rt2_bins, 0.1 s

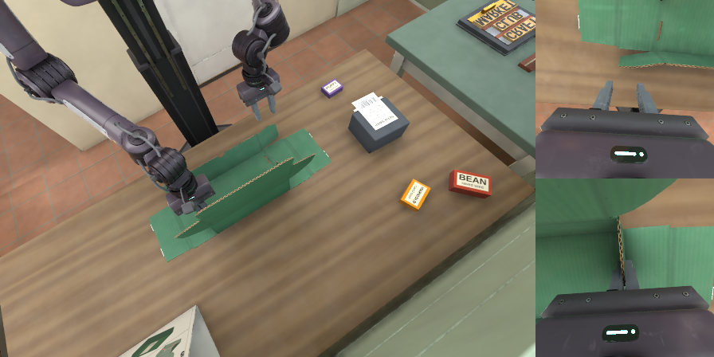R 470 -125 17, 31 0 -95, -1 -100 0, 3. L 316 178 80, 14 -1 -99, -2 -100 0, 40. Base. Camera 786 -39 732, -39 15 -91, 54 84 -9

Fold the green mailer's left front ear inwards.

0 128 128 128 128 128 128 248 131 130 120 128 128 128 163 128 128 128
